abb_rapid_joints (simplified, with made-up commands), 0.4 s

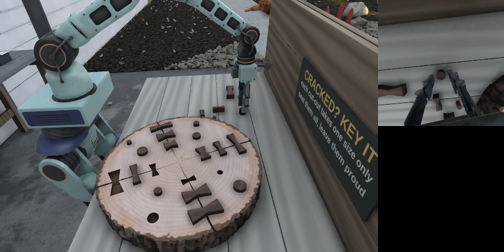R joints -12 58 0 70 0 52 3, 635 131 46, 0 0 -100, 15 -99 0, 43. Torso joints 400. Base. Camera 501 -721 574, -9 80 -59, 100 5 -8
MoveAbsJ [-12.3,58.0,-0.1,70.3,0.0,51.6,3.3], v10, fine, tool0;
g_MoveTo 43.3;
Set_torso [400.2];
Set_base [0.0,0.0,0.0];

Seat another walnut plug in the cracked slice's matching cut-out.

MoveAbsJ [-12.5,58.8,-0.3,70.6,-0.2,50.2,3.6], v30, fine, tool0;
